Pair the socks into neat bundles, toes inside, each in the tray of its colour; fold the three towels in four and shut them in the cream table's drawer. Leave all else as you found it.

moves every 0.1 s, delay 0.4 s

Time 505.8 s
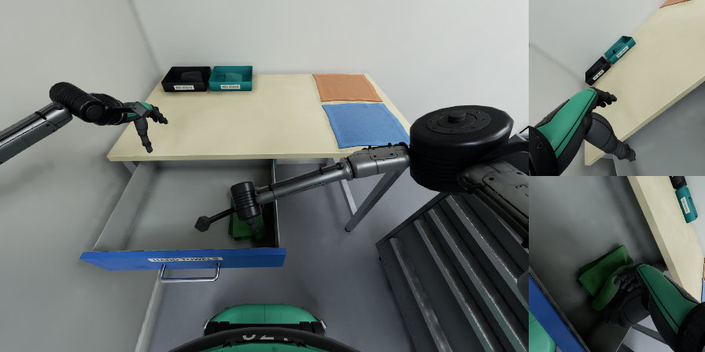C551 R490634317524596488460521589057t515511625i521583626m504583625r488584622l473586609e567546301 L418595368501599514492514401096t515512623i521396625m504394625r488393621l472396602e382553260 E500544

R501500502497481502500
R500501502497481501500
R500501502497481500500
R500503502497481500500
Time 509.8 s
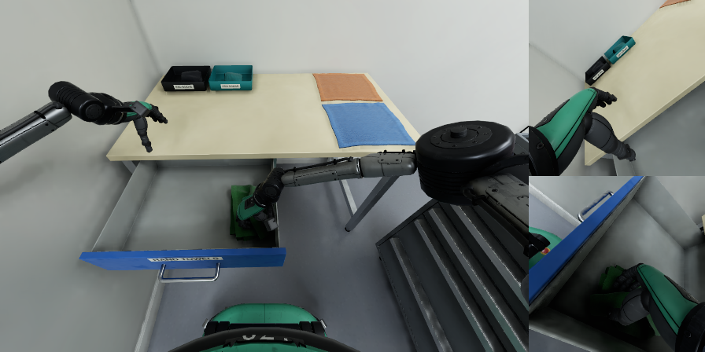C551 R493650321522598500402522500037t515521625i521573626m504572625r488573622l473574609e572551299 L418594368501599514492514401096t515512623i521396625m504394625r488393621l472396602e382553259 E500544

R501500500500500502500t500505500i500493500m500495500r500495500l500495500
R501500499500500502500t500505499i500493499m500495500r500495500l500495500
R501500500t500506500i500493499m500495500r500495500l500495500
R501501500500500502500t500505500i500493500m500495500r500495500l500495500
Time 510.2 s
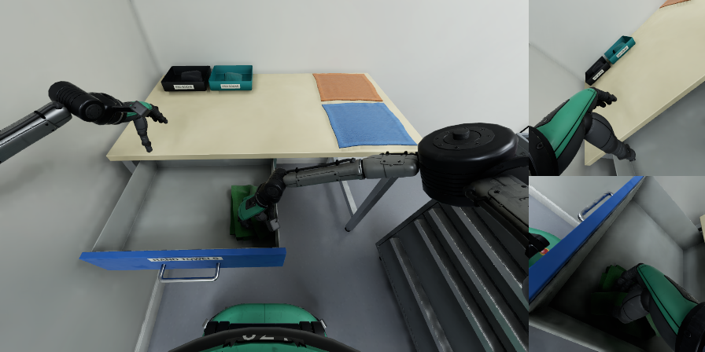C551 R493650321520598500402520499024t515526625i521564626m504566625r488567622l472567609e573552299 L418594368501599514492514401096t515512623i521396625m504394625r488393621l472396602e382553259 E500544

Rt500504500m500495500r500495500l500495500
R501501500500500502500t500506500i500493499m500495500r500495500l500495500
R501501499t500506500i500493498m500495500r500494500l500495500
R502501499500500501500t500507499m500495500r500494500l500495500
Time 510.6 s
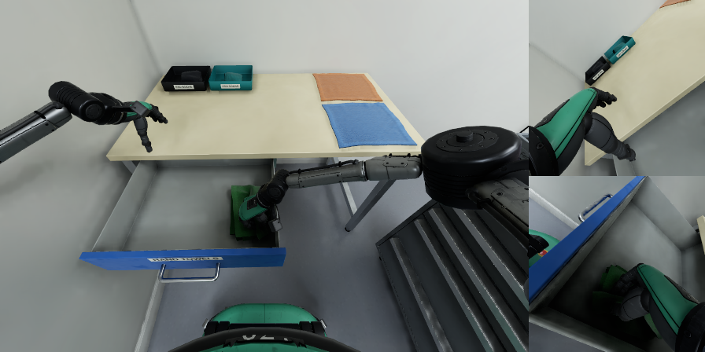C551 R493650321517598500402517499012t515531624i521556625m504560625r488561622l472561609e574553298 L418594368501599514492514401096t515512623i521396625m504394625r488393621l472396602e382553259 E500544

R501500499500500501500t501503499i500496499m500494500r500494500l500495500
R501501500500500502500m500493500r500494499l500495500
R501501500t501513497i499493498m501497498
R502501500500500501500t503529489i498486494m501494496
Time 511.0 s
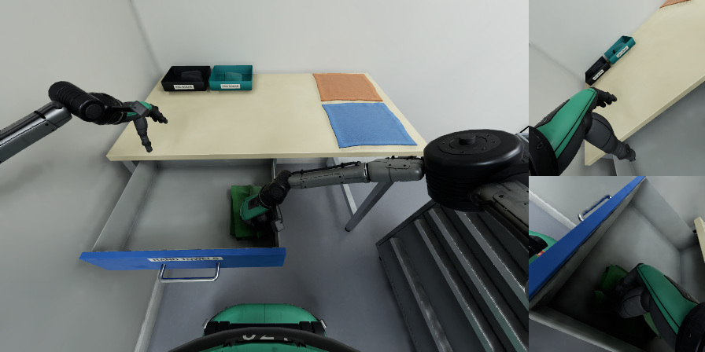C551 R493651321515599500401515499004t514534626i521552626m504555626r488555622l472555609e575554297 L418594368501599514492514401096t515512623i521396625m504394625r488393621l472396602e382553259 E500544

R501500500500500501500t505543479i497478489m501491493
Rt506545475i496474487m501488493r500499500
Ri496475487
hold
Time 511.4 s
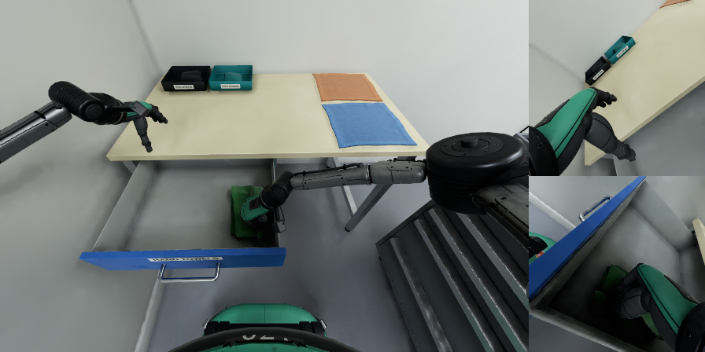C551 R494651321513599500401513499003t514533626i522551626m503550627r487548622l472549609e576554297 L418594368501599514492514401096t515512623i521396625m504394625r488393621l472396602e382553259 E500544

hold
hold
hold
hold
